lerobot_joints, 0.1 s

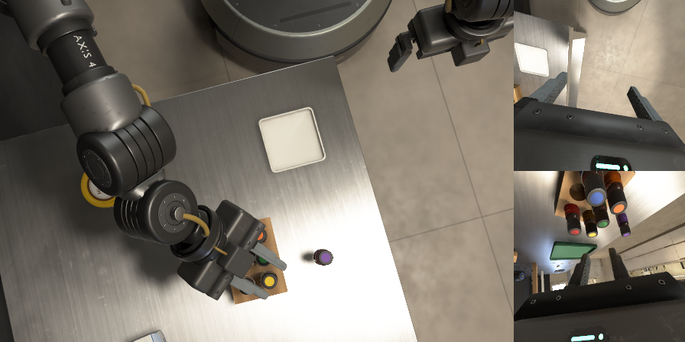R joints -60 144 48 68 -22 32 106, 762 -297 121, 54 50 -68, -67 74 2, 35. L joints 144 -10 -137 81 -37 61 -172, 528 3 160, 0 0 -100, 0 100 0, 110. Torso joints 458. Camera 722 -305 928, -13 4 -99, 26 97 0
{"right_j1.pos": -59.6, "right_j2.pos": 143.9, "right_j3.pos": 47.7, "right_j4.pos": 68.3, "right_j5.pos": -21.6, "right_j6.pos": 31.8, "right_j7.pos": 105.7, "right_grip.pos": 32, "left_j1.pos": 144.4, "left_j2.pos": -10.0, "left_j3.pos": -137.1, "left_j4.pos": 80.9, "left_j5.pos": -37.0, "left_j6.pos": 60.8, "left_j7.pos": -172.3, "left_grip.pos": 100, "t1.pos": 457.9}

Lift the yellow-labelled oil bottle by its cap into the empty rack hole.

{"right_j1.pos": -61.8, "right_j2.pos": 143.8, "right_j3.pos": 48.6, "right_j4.pos": 67.1, "right_j5.pos": -18.5, "right_j6.pos": 31.4, "right_j7.pos": 104.1, "right_grip.pos": 32, "left_j1.pos": 144.4, "left_j2.pos": -9.9, "left_j3.pos": -137.1, "left_j4.pos": 81.0, "left_j5.pos": -37.0, "left_j6.pos": 60.8, "left_j7.pos": -172.3, "left_grip.pos": 100, "t1.pos": 458.0}
